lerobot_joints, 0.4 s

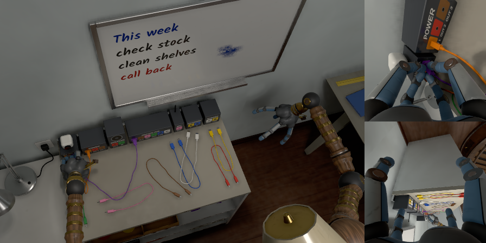R joints 60 57 -68 77 81 -91 -115, 743 -404 95, 9 49 -87, -59 73 35, 195, tips 0 -110 179, 109 0 179, 0 109 179, -109 0 179. L joints 74 66 -97 78 51 -27 80, 865 610 59, 80 2 -60, -28 -87 -40, 13, tips 0 21 177, 11 1 173, -1 -11 173, -18 -7 176. Torso joints 298. Base. Camera 67 357 1755, 44 -17 -88, -29 -96 4
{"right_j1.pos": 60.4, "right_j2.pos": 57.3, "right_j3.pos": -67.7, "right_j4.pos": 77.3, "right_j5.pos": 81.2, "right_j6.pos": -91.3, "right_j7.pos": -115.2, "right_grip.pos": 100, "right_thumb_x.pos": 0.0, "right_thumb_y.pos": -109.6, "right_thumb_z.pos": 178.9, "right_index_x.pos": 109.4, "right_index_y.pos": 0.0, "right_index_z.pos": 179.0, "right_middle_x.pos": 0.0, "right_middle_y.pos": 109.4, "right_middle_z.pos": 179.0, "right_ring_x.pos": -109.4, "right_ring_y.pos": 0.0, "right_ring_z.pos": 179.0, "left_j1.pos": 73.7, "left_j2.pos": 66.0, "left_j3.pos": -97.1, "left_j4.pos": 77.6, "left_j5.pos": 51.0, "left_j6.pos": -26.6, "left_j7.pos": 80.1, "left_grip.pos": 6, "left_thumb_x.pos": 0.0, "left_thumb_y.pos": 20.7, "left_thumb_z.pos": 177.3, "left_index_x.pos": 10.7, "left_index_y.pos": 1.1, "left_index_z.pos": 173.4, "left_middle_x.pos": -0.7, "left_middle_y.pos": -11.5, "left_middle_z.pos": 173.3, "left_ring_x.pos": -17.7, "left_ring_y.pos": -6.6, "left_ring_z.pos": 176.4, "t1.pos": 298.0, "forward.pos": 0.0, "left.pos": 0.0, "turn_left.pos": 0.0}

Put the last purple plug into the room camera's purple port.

{"right_j1.pos": 60.4, "right_j2.pos": 57.3, "right_j3.pos": -67.7, "right_j4.pos": 77.2, "right_j5.pos": 81.2, "right_j6.pos": -91.3, "right_j7.pos": -115.3, "right_grip.pos": 100, "right_thumb_x.pos": 0.0, "right_thumb_y.pos": -109.6, "right_thumb_z.pos": 178.9, "right_index_x.pos": 109.4, "right_index_y.pos": 0.0, "right_index_z.pos": 179.0, "right_middle_x.pos": 0.0, "right_middle_y.pos": 109.4, "right_middle_z.pos": 179.0, "right_ring_x.pos": -109.4, "right_ring_y.pos": 0.0, "right_ring_z.pos": 179.0, "left_j1.pos": 73.2, "left_j2.pos": 66.2, "left_j3.pos": -97.2, "left_j4.pos": 76.6, "left_j5.pos": 52.4, "left_j6.pos": -25.9, "left_j7.pos": 79.3, "left_grip.pos": 0, "left_thumb_x.pos": 0.0, "left_thumb_y.pos": 15.4, "left_thumb_z.pos": 175.0, "left_index_x.pos": 9.8, "left_index_y.pos": -0.3, "left_index_z.pos": 173.2, "left_middle_x.pos": -0.2, "left_middle_y.pos": -10.4, "left_middle_z.pos": 172.6, "left_ring_x.pos": -9.7, "left_ring_y.pos": 0.2, "left_ring_z.pos": 172.5, "t1.pos": 297.9, "forward.pos": 0.1, "left.pos": 0.0, "turn_left.pos": 0.0}
